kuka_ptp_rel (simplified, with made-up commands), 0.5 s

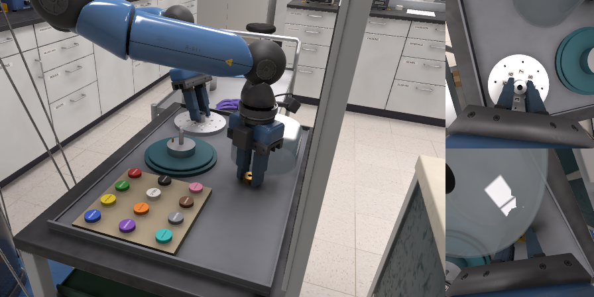R joints -5 39 42 0 -81 135, 642 -171 26, 0 0 -100, 76 -65 0, 26. L joints -15 5 93 7 -80 159, 518 68 40, 27 -20 -94, -59 -81 0, 26. Torso joints 833. Base. Camera 591 -760 417, -1 87 -50, 100 5 6

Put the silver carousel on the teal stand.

R: PTP_REL {A1 3.72, A2 -11.08, A3 26.84, A4 -1.73, A5 -15.43, A6 -26.26}
R: GRIP(16.7)
L: PTP_REL {A1 -1.86, A2 2.75, A3 9.49, A4 2.03, A5 -13.10, A6 -5.12}
L: GRIP(13.6)
